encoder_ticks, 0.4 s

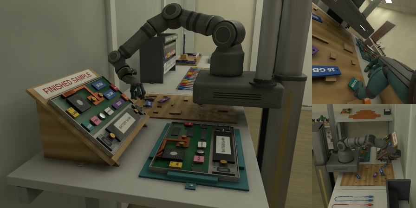R joints 26 69 39 79 -4 80 -134, 410 90 811, -18 15 -97, -76 61 24, 18, tips 13 18 91, 14 61 92, 5 36 62. Torso joints 557. Base. Camera 91 1098 1124, 22 -93 -30, -97 -23 -1
2341,2828,2497,2948,2006,2959,524,18,13,18,91,14,61,92,5,36,62,557,0,0,2048

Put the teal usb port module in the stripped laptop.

2326,2883,2477,2920,1992,2931,510,18,13,18,91,15,60,92,5,36,62,557,0,0,2048
